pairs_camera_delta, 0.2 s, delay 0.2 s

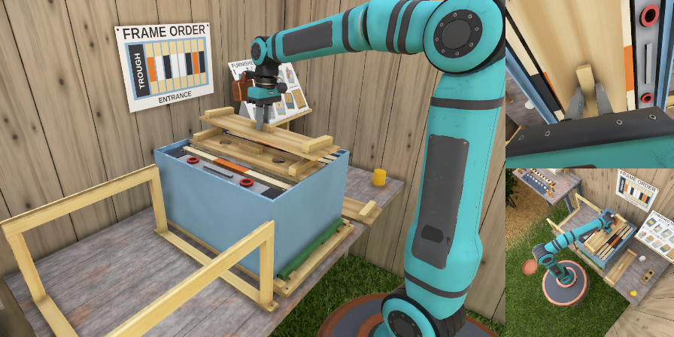R 32 -142 1041, -5 91 41, -70 26 -67, 22. Base. Camera 716, -1 -90 -44

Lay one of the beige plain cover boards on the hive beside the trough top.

position x=-97 y=+29 z=-64 rotation rx=-0.8 ry=-0.2 rz=+1.2 grip=-10 | base forward=+0 left=+0 turn_left=+0.0
